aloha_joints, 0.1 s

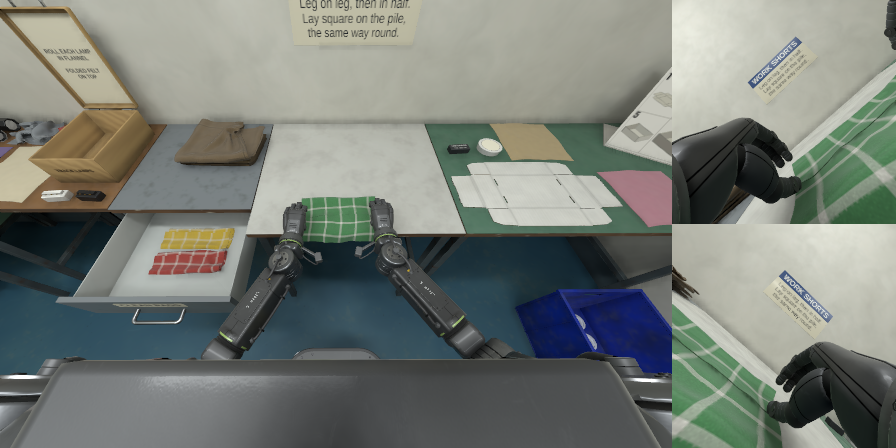R joints 5 20 -35 95 -62 -32 83, 560 -119 811, 73 4 -69, 69 3 73, 20, tips 12 23 104, 17 56 105, 3 55 105, -10 56 102, -23 57 92. L joints -1 12 -28 97 -64 -26 76, 544 101 810, 73 -4 -69, -68 4 -73, 20, tips 13 -23 104, 18 -55 105, 4 -56 105, -10 -56 102, -23 -58 92. Torso joints 730. Base. Head 0 56. Camera 124 0 1388, 56 0 -83, 0 -100 0
[-0.017, 0.206, -0.484, 1.696, -1.124, -0.455, 1.321, 0.24, 0.013, -0.023, 0.104, 0.018, -0.055, 0.105, 0.004, -0.056, 0.105, -0.010, -0.056, 0.102, -0.023, -0.058, 0.092, 0.091, 0.343, -0.608, 1.664, -1.077, -0.559, 1.454, 0.25, 0.012, 0.023, 0.104, 0.017, 0.056, 0.105, 0.003, 0.055, 0.105, -0.010, 0.056, 0.102, -0.023, 0.057, 0.092, 0.730, 0.000, 0.000, 0.000, -0.003, 0.978]

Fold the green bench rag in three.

[-0.114, 0.199, -0.468, 1.765, -1.270, -0.439, 1.410, 0.24, 0.013, -0.024, 0.104, 0.018, -0.056, 0.105, 0.004, -0.056, 0.105, -0.010, -0.056, 0.102, -0.023, -0.059, 0.092, -0.010, 0.374, -0.616, 1.760, -1.203, -0.588, 1.536, 0.24, 0.012, 0.023, 0.104, 0.018, 0.056, 0.105, 0.003, 0.055, 0.105, -0.010, 0.056, 0.103, -0.023, 0.057, 0.092, 0.730, 0.000, 0.000, 0.000, -0.005, 0.978]
